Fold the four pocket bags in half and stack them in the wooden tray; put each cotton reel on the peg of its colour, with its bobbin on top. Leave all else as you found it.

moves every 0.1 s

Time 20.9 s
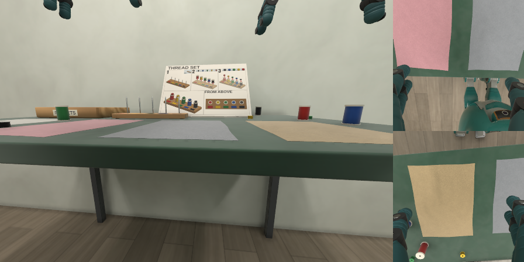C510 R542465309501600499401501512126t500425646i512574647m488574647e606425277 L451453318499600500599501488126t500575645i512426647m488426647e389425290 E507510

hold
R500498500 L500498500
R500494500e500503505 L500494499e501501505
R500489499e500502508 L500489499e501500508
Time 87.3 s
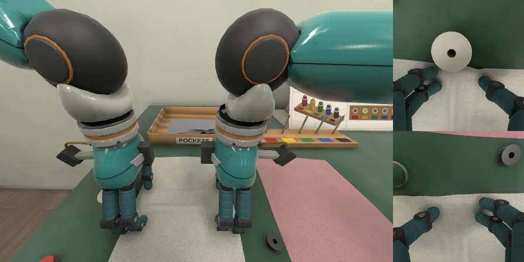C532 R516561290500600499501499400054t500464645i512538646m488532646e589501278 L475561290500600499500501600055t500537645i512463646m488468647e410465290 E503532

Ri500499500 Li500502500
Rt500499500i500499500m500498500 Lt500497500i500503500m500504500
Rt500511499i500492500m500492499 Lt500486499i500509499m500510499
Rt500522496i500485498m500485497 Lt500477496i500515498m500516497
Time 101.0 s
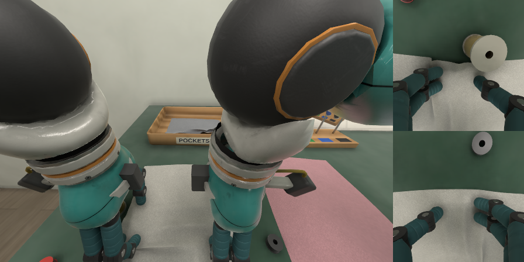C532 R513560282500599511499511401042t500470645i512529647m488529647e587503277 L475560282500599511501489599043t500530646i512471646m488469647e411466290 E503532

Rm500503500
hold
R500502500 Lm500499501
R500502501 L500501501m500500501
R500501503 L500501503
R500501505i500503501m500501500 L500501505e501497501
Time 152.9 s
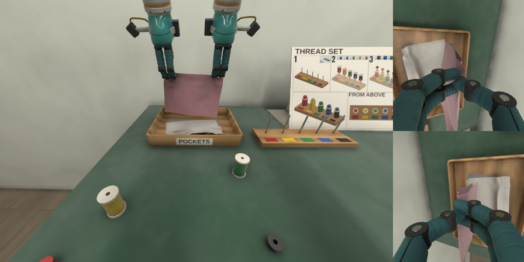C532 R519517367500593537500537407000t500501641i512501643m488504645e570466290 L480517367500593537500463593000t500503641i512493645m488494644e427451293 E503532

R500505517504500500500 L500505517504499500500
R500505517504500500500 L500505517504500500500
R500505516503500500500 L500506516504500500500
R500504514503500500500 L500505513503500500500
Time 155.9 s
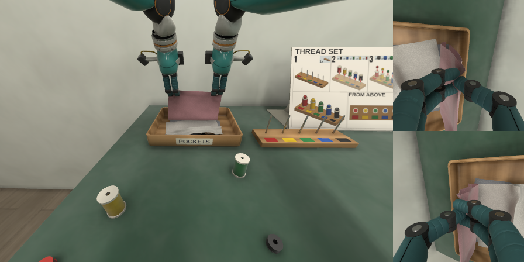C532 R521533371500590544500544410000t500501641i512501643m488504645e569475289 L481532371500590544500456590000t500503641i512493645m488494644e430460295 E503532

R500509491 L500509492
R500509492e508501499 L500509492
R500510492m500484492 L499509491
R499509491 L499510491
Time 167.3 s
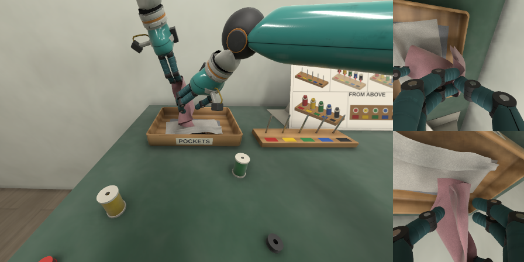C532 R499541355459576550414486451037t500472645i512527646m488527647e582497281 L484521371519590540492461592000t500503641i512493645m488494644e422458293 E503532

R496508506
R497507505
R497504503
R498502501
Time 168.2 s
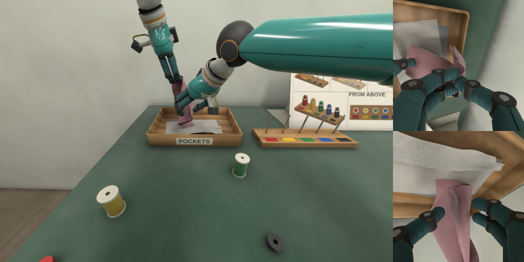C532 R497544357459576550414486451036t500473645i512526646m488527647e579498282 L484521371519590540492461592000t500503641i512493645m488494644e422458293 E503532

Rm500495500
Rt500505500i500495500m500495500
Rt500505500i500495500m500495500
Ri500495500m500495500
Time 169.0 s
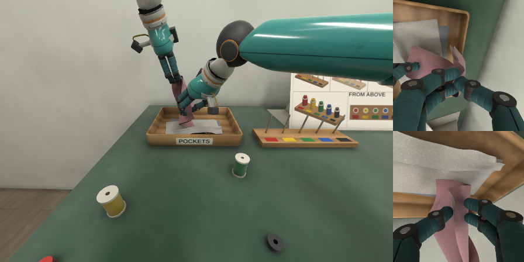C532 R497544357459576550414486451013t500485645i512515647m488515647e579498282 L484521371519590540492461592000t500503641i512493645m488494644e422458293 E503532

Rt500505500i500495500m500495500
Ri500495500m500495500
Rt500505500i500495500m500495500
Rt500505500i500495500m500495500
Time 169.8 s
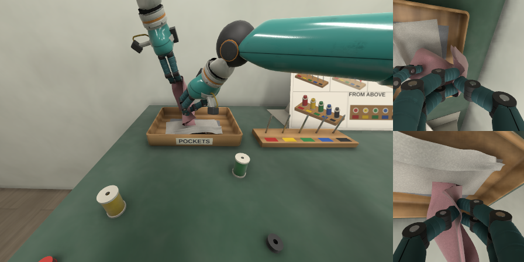C532 R497544357459576550414486451000t500493646i512506648m488505648e579498282 L484521371519590540492461592000t500503641i512493645m488494644e422458293 E503532

Rt500507497i500494497m500494497
Rt500517491i500486493m500485493
Rt500526484i500479488m500478488
Rt500528483i500477488m500477487
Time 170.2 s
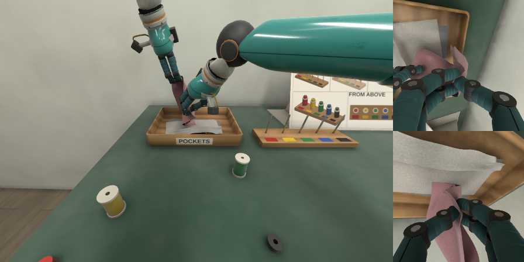C532 R497544357459576550414486451000t500494646i512505647m488504648e579498282 L484521371519590540492461592000t500503641i512493645m488494644e422458293 E503532

hold
Rm500478488
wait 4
R500499500
R501498500500499499500
R504496501500497497500 L500499500500500501500
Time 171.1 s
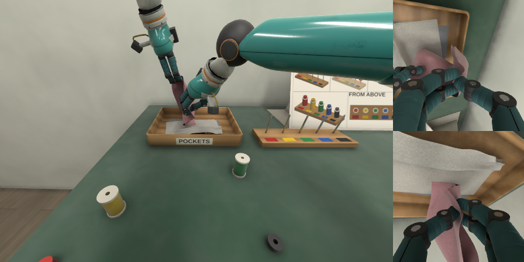C532 R497544357459576550414486451000t500494646i512504647m488504647e580498282 L484521371519590540492461592000t500503641i512493645m488494644e422458293 E503532

R506494503501495495500
R507493504501494495500 L500499500500500501500
R507493503501494495500 L499499500500500501500
R508492503501494494500 L499499500500500501500
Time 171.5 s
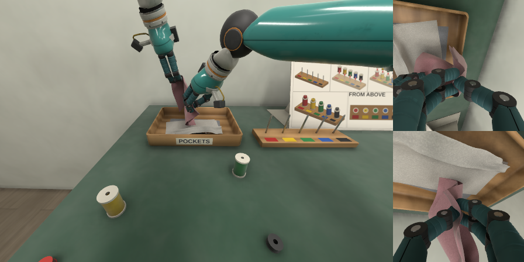C532 R500541358461579548417493444000t500494646i512504647m488504647e580494283 L484520371518590540493461592000t500503641i512493645m488494644e423458293 E503532

R508491504501494494500 L500499500500500501500
R508492504501494494500 L500499500500500502500
R507492503501494494500 L500499500
R507493503501494494500 L500498500500500501500
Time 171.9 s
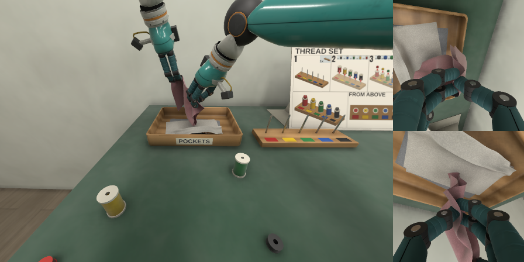C532 R503537360464581546423501437000t500494646i512504647m488504647e581490285 L483520371516590540493461592000t500503641i512493645m488494644e424457293 E503532

R508493503501494494500 L500499500500500501500
R508492504501494494500 L500499500500500501500
R507492504501494494500 L500499500500500501500
R507492504501494493500 L500499500500500502500
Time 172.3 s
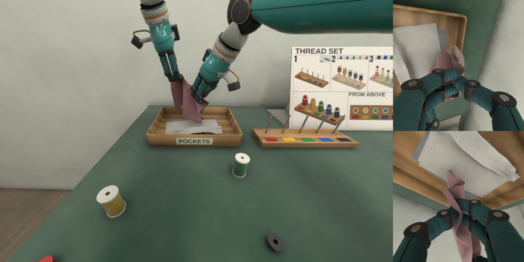C532 R507534361467584544429508430000t500494646i512503647m488504647e581486286 L483519371515590540494460592000t500503641i512493645m488494644e424457294 E503532

R506492504501493492500 L500499500500500502500
R506492505501493492500 L500499500500500502500
R505492504501493493500 L500499500500500502500
R506493504502493493500 L500499500500500502500
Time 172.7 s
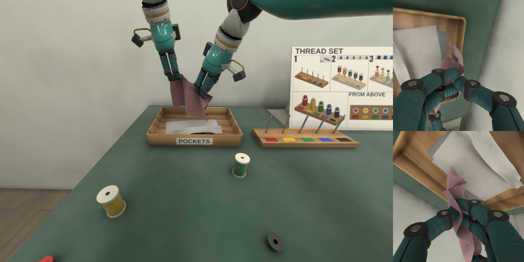C532 R509531363472586542438517423000t500495646i512503647m488504648e579481287 L483519371512591540495460592000t500503641i512493645m488494644e425456294 E503532

R507492504502493493500 L500498500500500502500
R507492505501493493500 L500498500500500502500
R506492505501492493500 L500499500500500503500
R505492504501492492500
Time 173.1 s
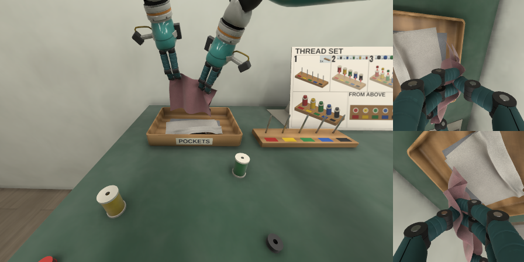C532 R513527361476588541449524418000t500495646i512503647m488504648e578476283 L484517367509591540497460592000t500503641i512493645m488494644e427454291 E503532

R506492504501493492500 L499499500501500502500
R505492504502493493500 L499499500501500502500
R504494504502493493500 L500500500500500502500
R503495504501493493500 L500500500500500502500
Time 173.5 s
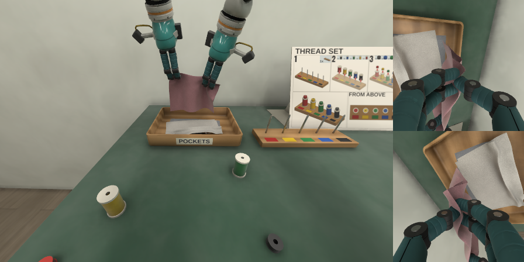C532 R515524366481590540461531413000t500495646i512503647m488504648e576474289 L483518371506591541498460591000t500503641i512493645m488494644e428455294 E503532

R503495504501493492500 L500500500500500502500
R502495504501493492500
R502494504502492493500 L500500500500500502500
R503495504502492493500
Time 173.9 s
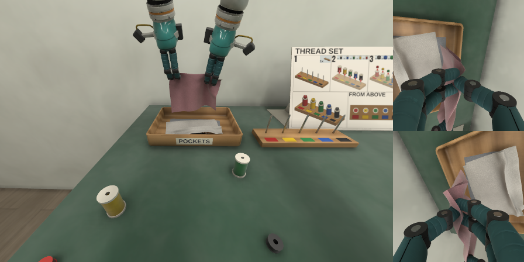C532 R516522368487591540475536410000t500495646i512503647m488504648e573471289 L483518371504591540499460591000t500503641i512493645m488494644e429454294 E503532

R503495504501493493500 L500500500500500502500
R502495504501493493500t500526484
R502496504501493493500 L500500501500500502500
R502496504501493493500
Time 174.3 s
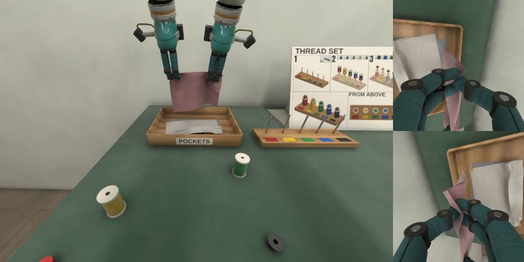C532 R517520370492591540489539409000t500495646i512503647m488504648e570469290 L482518371501591540500460591000t500503641i512493645m488494644e430454294 E503532

R502495504501494494500 L500500500500500501500
R502497502501496495500 L499500500500500501500
R501499501
R500500500501499499500
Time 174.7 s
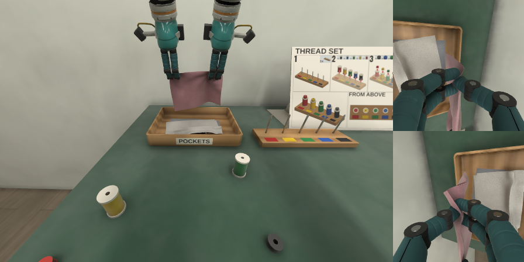C532 R518519371496591541497541409000t500495646i512503647m488504648e568467290 L482518371500591540500460591000t500503641i512493645m488494644e431454295 E503532

hold
R500500500
hold
hold
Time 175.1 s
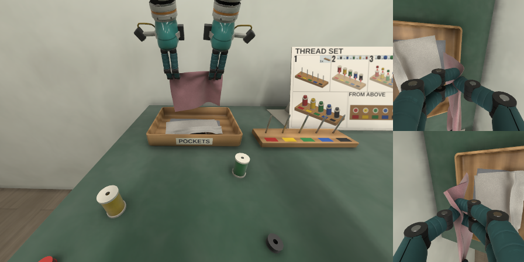C532 R518519371496591541498541409000t500495646i512503647m488504648e569467290 L482518371500591540500460591000t500503641i512493645m488494644e431454295 E503532

hold
R500501501
L500501501
R500504503 L500502503501500500500
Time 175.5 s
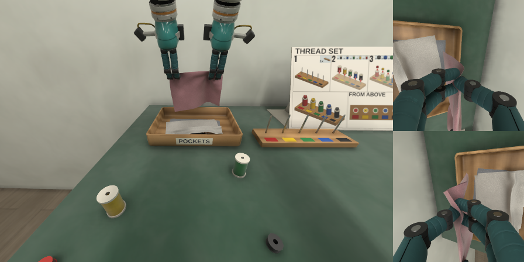C532 R518519371496591541498541409000t500495646i512503647m488504648e568467290 L482518371500591540500460591000t500503641i512493645m488494644e431454295 E503532

R500506505500500499500 L500503505
R500508507501500498500 L500504507501500500500
R500508508 L500505508
R499508508501500498500 L499505508501500500500
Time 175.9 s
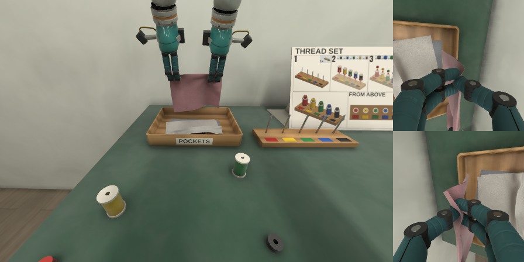C532 R518522374497591542498542409000t500495646i512503647m488504648e565469290 L482520374500591542500458591000t500503641i512493645m488494644e433456295 E503532

R500509507501500498500 L500505507
R499508507502500498500 L500505507502500500500
R500509507 L500505507
R500510506501500499500 L499506505
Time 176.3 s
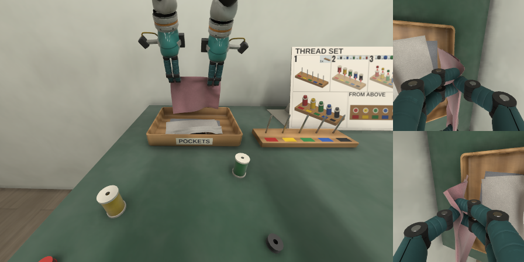C532 R518526377499590543499543410000t500495646i512503647m488504648e561471290 L482522377500590543500457590000t500503641i512493645m488494644e435458295 E503532

R500510503 L500508503
R500510500 L500509500
R500510498 L500510498
R500510496e503501500 L500510496
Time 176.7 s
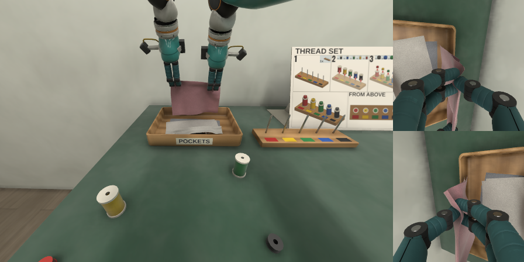C532 R518530377500590544499544410000t500495646i512503647m488504648e560473290 L482525378500590544500456590000t500503641i512493645m488494644e435460296 E503532

R500509495e505500500 L500510494
R500507495e506502500 L500508492
R500508494 L500509492
R500508493 L500509492
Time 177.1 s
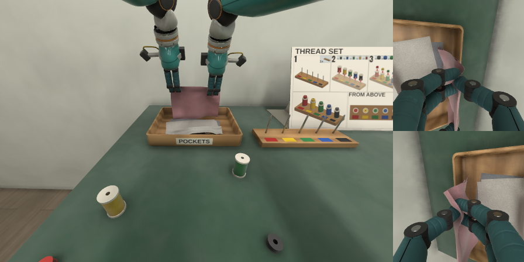C532 R518534375500590544499544410000t500495646i512503647m488504648e562474290 L482530375500590544500456590000t500503641i512493645m488494644e433461295 E503532

R500507493 L499508492
R500507493 L499508492
R500507493 L500508492
R500508493 L501508492
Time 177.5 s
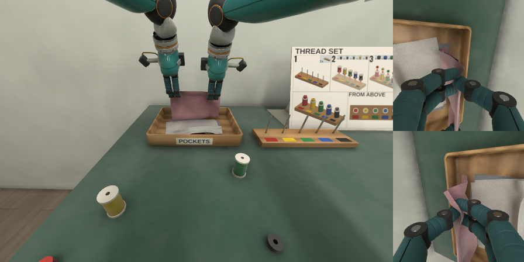C532 R518537372500590544499544410000t500495646i512503647m488504648e565475290 L482533371500590544500456590000t500503641i512493645m488494644e430462295 E503532

R500508493 L500509492
R500507493 L500508492
R500507493 L500508492
R500507492 L500508492
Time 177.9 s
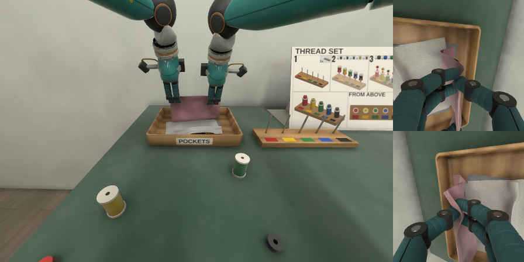C532 R518540369500590544500544410000t500495646i512503647m488504648e568477289 L482537368500590544500456590000t500503641i512493645m488494644e429462295 E503532

R500507492 L499509492e497498500
R500507493 L500508491
R500507493 L500507492
R501506493 L500507492
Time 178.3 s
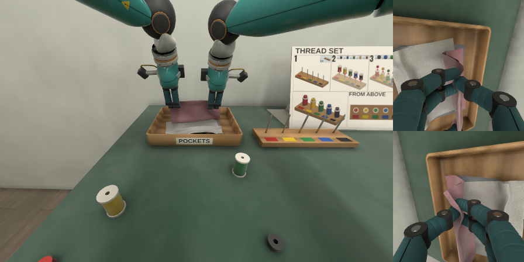C532 R518543366500590544500544410000t500495646i512503647m488504648e570478289 L482540364500590544500456590000t500503641i512493645m488494644e427462295 E503532

R500506493 L500508491
R500506493 L500508491
R500507492 L500508491
R500507492 L500508492
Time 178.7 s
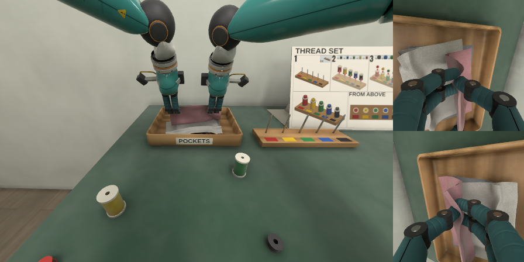C532 R518545363500590544500544410000t500495646i512503647m488504648e573480289 L482543361500590544500456590000t500503641i512493645m488494644e426463295 E503532

R500507493 L500508491
R500506493 L500507491
R500505492 L500507491
R500505492 L500507491
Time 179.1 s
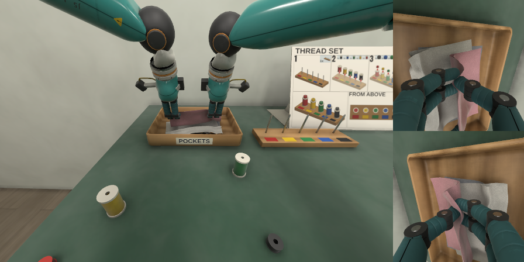C532 R518548360500590544500544410000t500495646i512503647m488504648e575481288 L482546357500590544500456590000t500503641i512493645m488494644e425464294 E503532

R500505492 L500507491
R500505491 L499507491
R500504491 L499506490
R500504492 L500506491
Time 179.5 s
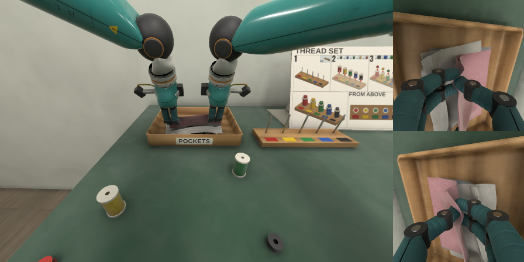C532 R518550356500590544500544410000t500495646i512503647m488504648e577482288 L482549353500590544500456590000t500503641i512493645m488494644e423465294 E503532

R500503494499500500500 L500505493
R500502496 L500504495
R500501498
L500501499
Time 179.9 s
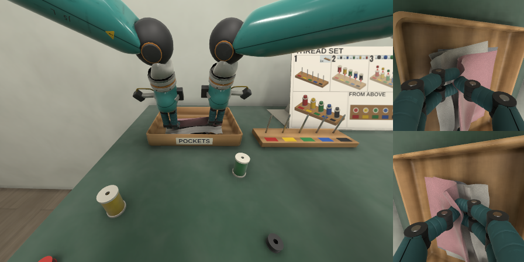C532 R518551354500590544499544410000t500495646i512503647m488504648e577483287 L482551350500590544500456590000t500503641i512493645m488494644e423465294 E503532

hold
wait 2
R500500499 L500500499
R500499498501500500500 L500499498
R500499496 L500498497501500500500
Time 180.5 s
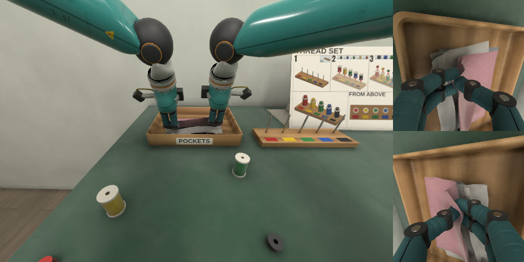C532 R518551354500590544500544410000t500495646i512503647m488504648e578483287 L482551350500590544500456590000t500503641i512493645m488494644e422465294 E503532

R500498494501500500500 L500498496502500500500
R500498494502500500500 L500498495
R500498494 L500498495501500500500
R500498493501500499500 L500497495502500500500
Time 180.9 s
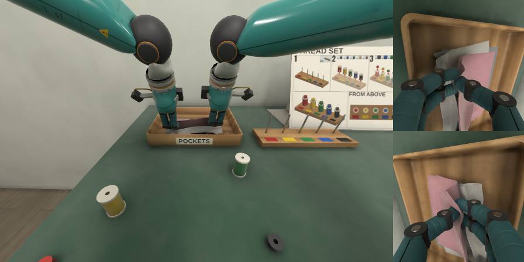C532 R518550351500589546499546411000t500495646i512503647m488504648e580482287 L482550348500589546500454589000t500503641i512493645m488494644e421465294 E503532

R500498493501500500500 L499498495
R500498494502499500500 L499498495501500500500
R500498494 L500498496501500500500
R500499496501500500500 L500498497
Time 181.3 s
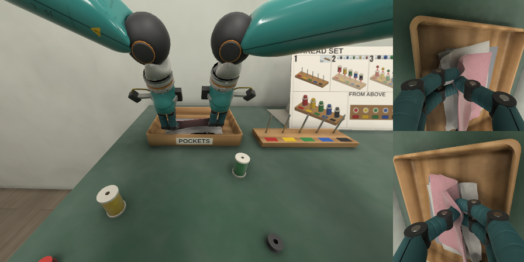C532 R518549349500588548500548412000t500495646i512503647m488504648e582482286 L482549346500588548500452588000t500503641i512493645m488494644e420464293 E503532

R500499498i500480489 L500499498501500500500t500485492
R501498498t500517490i500488493m500486492 L500497498t500492496i500508496m500508496
R500495498t500499497i500504498m500502497 L500496498t500506502i500497500m500496500
Rt500487500i500515500m500513499 L500496499t500516504i500489502m500488502
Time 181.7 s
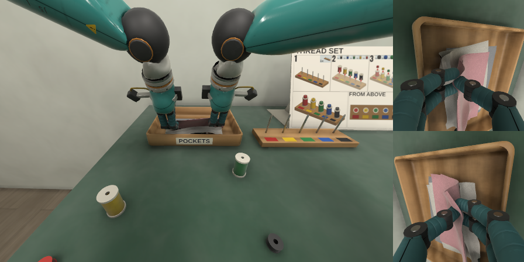C532 R518548348500587548500548413000t500495645i512504647m488505647e583481286 L482548345500587548500452587000t500503641i512493645m488493645e419463293 E503532

R500499499t500484500i500517500m500515499 Lt500518504i500487502m500487502
Rt500485501i500515500m500515500 L500500500t500514503
R500500500t500494500i500507500m500507500 Lt500506501i500495501m500496501
Ri500501500 Li500499500
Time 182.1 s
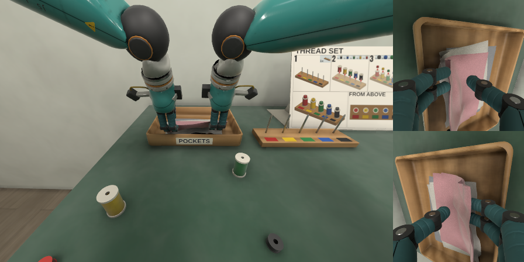C532 R518548347500588548500548412023t500479645i512520646m488520646e583481286 L482548345500588548500452588022t500520645i512481647m488481647e419463293 E503532

Rm500499500
hold
hold
R500500499 L500500499
R500500498 L500500498
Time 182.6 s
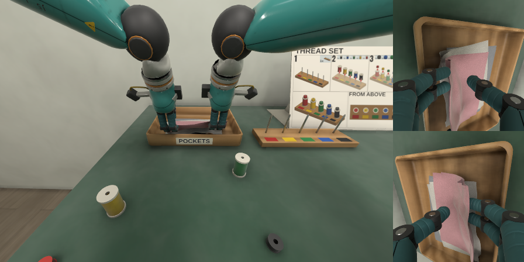C532 R518548347500588548500548412022t500479645i512519646m488519646e583481286 L482548345500588548500452588022t500520645i512481647m488481647e419463293 E503532

R500499495 L500499495e501495500
R500499492499500500500 L500498493499500500500e500495499
R500498491 L500497491e499496499
R500498490499500500500 L500499490499500500500
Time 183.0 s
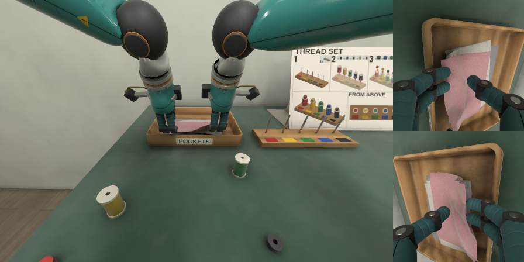C532 R518546340500588548499548412022t500479645i512519646m488519646e583480281 L482546338501588548501452588022t500520645i512481647m488481647e419461289 E503532

R501499489498500500500 L500499490498500500500
R501497489 L500497491
R500496489499500500500 L500496490499500500500
R499495488498500500500t500498500i500503500m500503500 L500495488498500500500t500502500i500497500m500497500
